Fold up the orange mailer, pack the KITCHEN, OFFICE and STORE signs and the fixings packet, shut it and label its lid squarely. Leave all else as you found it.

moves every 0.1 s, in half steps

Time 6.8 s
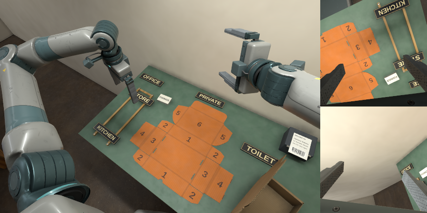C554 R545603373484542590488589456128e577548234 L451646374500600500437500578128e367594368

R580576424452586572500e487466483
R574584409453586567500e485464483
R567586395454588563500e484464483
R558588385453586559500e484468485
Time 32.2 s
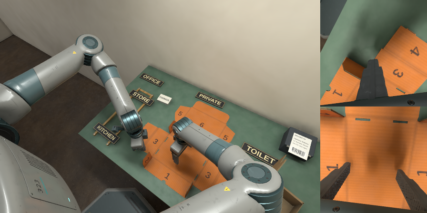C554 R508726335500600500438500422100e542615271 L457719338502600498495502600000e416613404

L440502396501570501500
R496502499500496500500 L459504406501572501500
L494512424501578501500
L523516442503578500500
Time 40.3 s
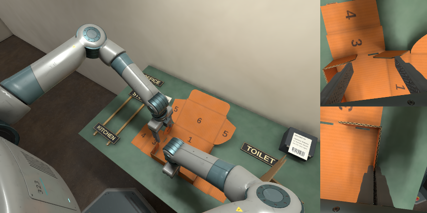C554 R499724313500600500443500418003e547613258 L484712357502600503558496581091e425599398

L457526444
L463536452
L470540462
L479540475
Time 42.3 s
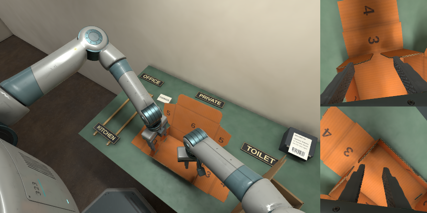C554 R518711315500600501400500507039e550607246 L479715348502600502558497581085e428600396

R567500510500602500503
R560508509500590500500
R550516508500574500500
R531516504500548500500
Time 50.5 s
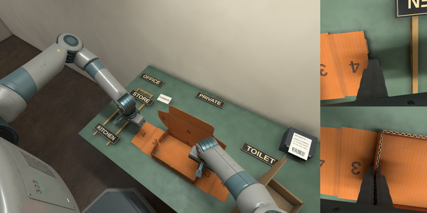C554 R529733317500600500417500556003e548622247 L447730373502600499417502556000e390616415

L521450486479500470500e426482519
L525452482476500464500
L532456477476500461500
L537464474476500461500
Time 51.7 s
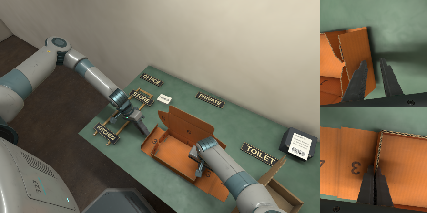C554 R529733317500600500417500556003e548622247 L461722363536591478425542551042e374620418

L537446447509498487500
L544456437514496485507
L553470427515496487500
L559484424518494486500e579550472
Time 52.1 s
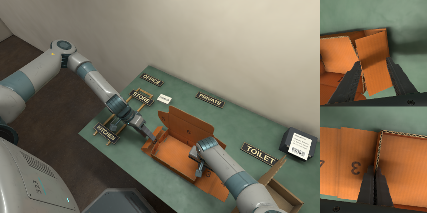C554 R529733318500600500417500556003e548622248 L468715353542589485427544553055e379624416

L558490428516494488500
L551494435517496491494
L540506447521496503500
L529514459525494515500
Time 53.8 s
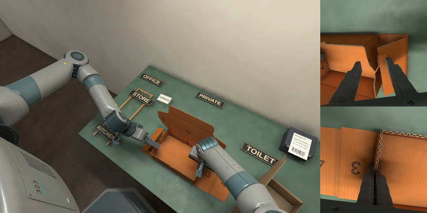C554 R529733318500600500417500556003e548622248 L471718346549587497425543550052e389635411

L426532549502500504483e419498521
L421544550508500512500e441494514
L424550550509500517500e457494509
L443540535509500514500e476496505
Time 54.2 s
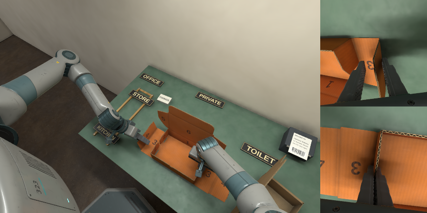C554 R529733318500600500417500556003e548622248 L459724354544590500423537552036e378635414

L467524521
hold
L497502503501500501464
hold
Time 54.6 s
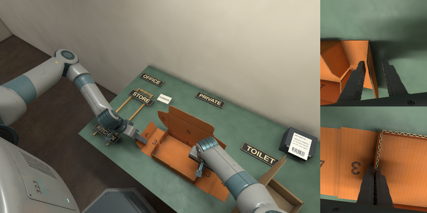C554 R529733318500600500417500556003e548622248 L456726356541591501422535553022e376635414

hold
hold
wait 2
L497498500501500501500
L499488499503500506500
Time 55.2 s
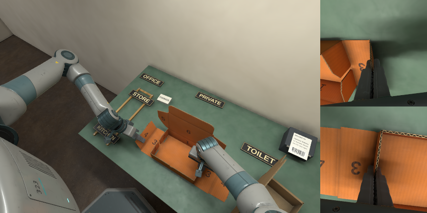C554 R529733318500600500417500556003e548622248 L456726355542591501422535552003e376635414

L503476497506500508500
L510462493511500515500
L516452488514500521500
L525446482518500525500
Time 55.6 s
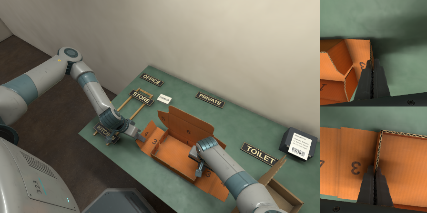C554 R529733318500600500417500556003e548622248 L457722355535593506420527553003e384631413

L533442476518500528500e635442471
L541446470520500529500
L550448467520502529500
L555458464520502529500
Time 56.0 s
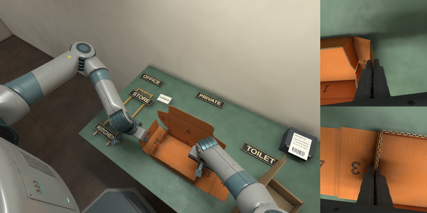C554 R529733318500600500417500556003e548622248 L463714351519597516417507555003e406622408

L558464461521502527500
L556474462518500525500
L551482465516500521500
L537488474510500512500
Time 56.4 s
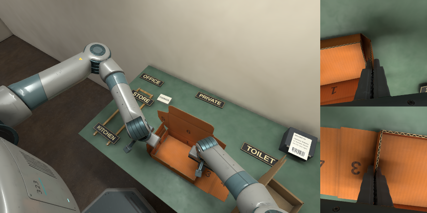C554 R529733318500600500417500556003e548622248 L471709346503596526417488555003e426618396

hold
R498514496499502499500
L503498497501502499500
hold
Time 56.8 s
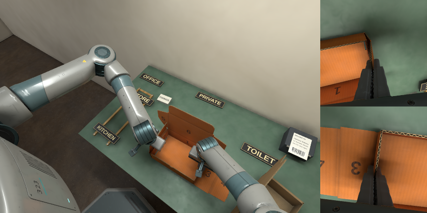C554 R529733318500600500417500556003e548622247 L474708344500596528418484554003e430618393

hold
L496498502497502492512e484494515
L488496508491502483520
L470490521485500472500
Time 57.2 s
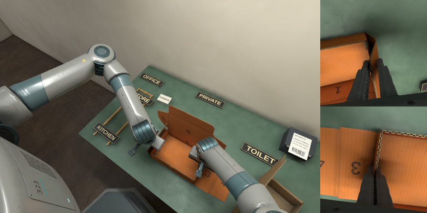C554 R529733318500600500418500557003e548621248 L473708344503596527418487555023e429617394

L449484535477500466500
L430478547474500460500
L415472555473500459490e292502602
L405472559474500460500e268502591
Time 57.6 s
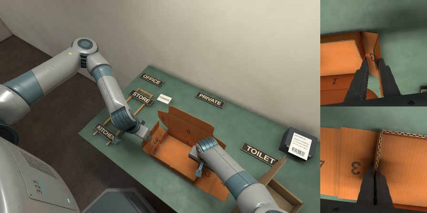C554 R529733318500600500418500557003e548621248 L464705351522596514417511555013e405618409

L399478562476500461488e248504570
L399502562476500464500e240516544
L406524558479500467500e253524518
L432528541485500478500
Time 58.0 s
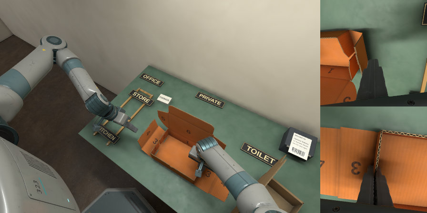C554 R529733318500600500418500557003e548622247 L449704361542591501422535552000e365620419

hold
L488506508
hold
L500502500500500500500
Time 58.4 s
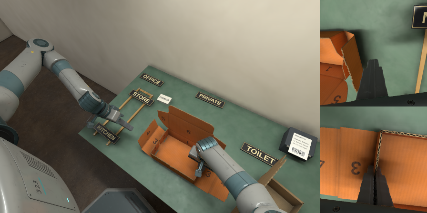C554 R529733318500600500418500557003e548622248 L444707364546589498424541551000e353621418

hold
hold
L522538485501506499500
L541576470501510496500
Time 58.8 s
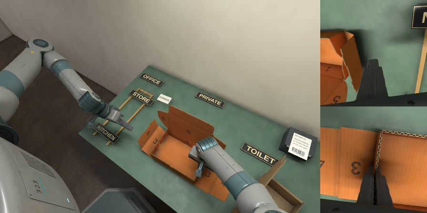C554 R529733318500600500418500557003e548622248 L444708363547588498424541551000e353622418

L560604458500510494500e573586480
L569604452498506493500e577590475
L569578452e577574475
L566546452497502494500e570556477
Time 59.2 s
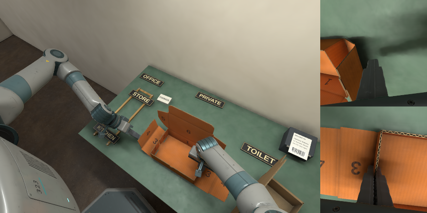C554 R529733318500600500418500557003e548622248 L454724357549587496428543554000e365635415

L562514456495502493500e557536482
L558492461495502490510e545524487
L551478465492502488508e529514492
L545470468492502485524e515510495
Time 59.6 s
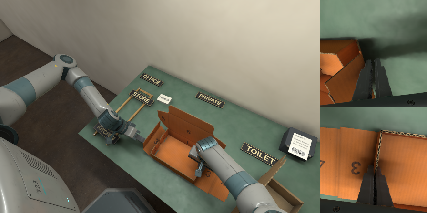C554 R529733318500600500418500557003e548622248 L464725350553585493430548554006e372640412

L537466474491502483500e501504499
L529462478489502485526
L530462479492502488500
L534464474495502493512
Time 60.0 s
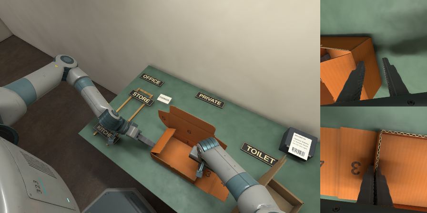C554 R529733318498600501418498557003e548622246 L468720347558580489434555552038e373641412

L543468471501500501500
L552472467507498510500
L552482469512498519500
L550492472518496525503e638472474
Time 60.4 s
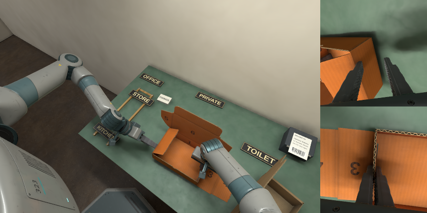C554 R532733317497600502418497557005e549622244 L472717344553584492431549553046e382638411

L543498477518496528500e637468469
L539504479520496526500
L537502483513498515500
L533498484
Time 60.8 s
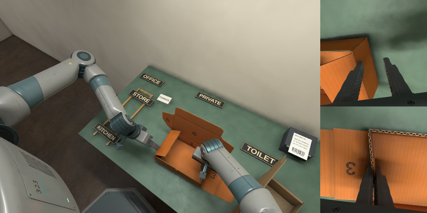C554 R532733317499600501418498557004e549621245 L473718343538593502422530555044e401633407

hold
hold
hold
hold
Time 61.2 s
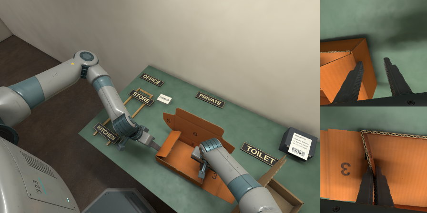C554 R531733317498600501418498557004e549621245 L474718342536593504422528556045e403633406

hold
hold
hold
R486518501 L522494491498502493500
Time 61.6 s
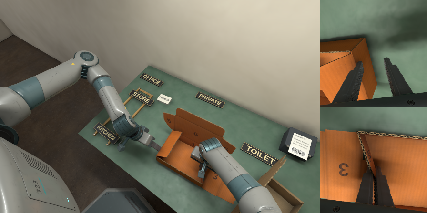C554 R531733317498600501418498557004e549621246 L475718342536593504422528556046e403633406

hold
hold
hold
hold
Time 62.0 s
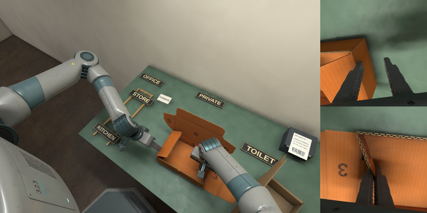C554 R530733317498600501418498557004e549621246 L475718342536593504422528556046e404633406

L503500500491500481503
L486504509483498468500
L482506511478500458500
L483502509475502456500e350550525
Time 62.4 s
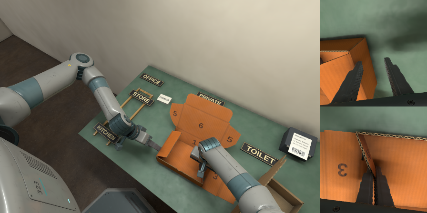C554 R530733317500600500418500557004e548621247 L474719343546589498425540553048e392638409

L492496503474504454500e359546515
L499494499474506457500
L501494496482504470500
L500494497489502482497
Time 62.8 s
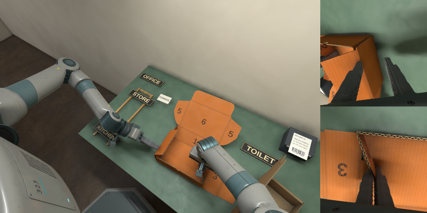C554 R530733317501600499418501557004e548621248 L473718343564575486438562548049e373644411

hold
L500500500
hold
hold
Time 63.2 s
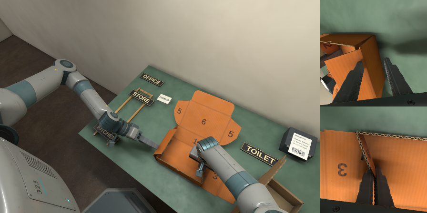C554 R530733317501600499418501557004e548621248 L473718343567573484440565547046e370646410

hold
hold
L499480501508498512495
L494458503517496526489
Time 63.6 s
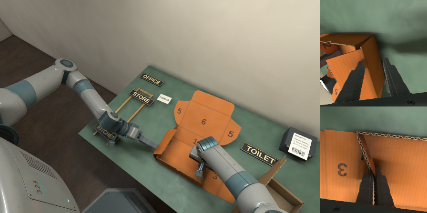C554 R530733317501600499418501557004e548621248 L473717343565575486438563548034e370645411

L489436506524494541500e622404515
L483424509528494550504e643378509
L485418519529502557500
L493420529528516558516
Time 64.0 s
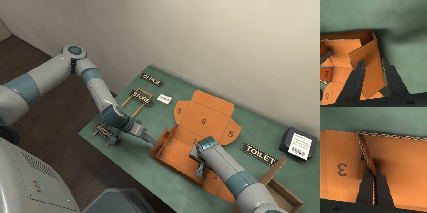C554 R530733318501600499418501557004e548621248 L472706345544590499425538554052e390629412

L511436535528544550500
L530458536524570539516
L543478534518590528500
L548490533515598522515
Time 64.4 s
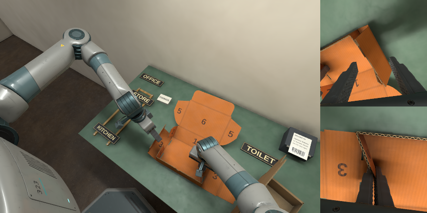C554 R530733318501600499418501557004e548621248 L476699351524597499445514582084e404608410

L554496533514604521500
L555502534512606519505
L558508534514604518500e561476466
L555520534512600516500e566494463
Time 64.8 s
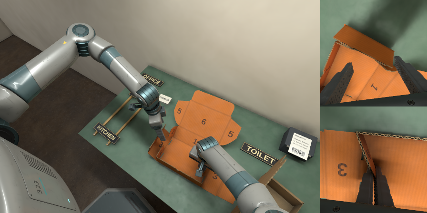C554 R530733318501600499418501557004e548621248 L485700356511599496497504600090e413602406

L558532534512600516500e570510456
L558544534512596516500e572524452
L547564529510578512500
L532576521507554507500
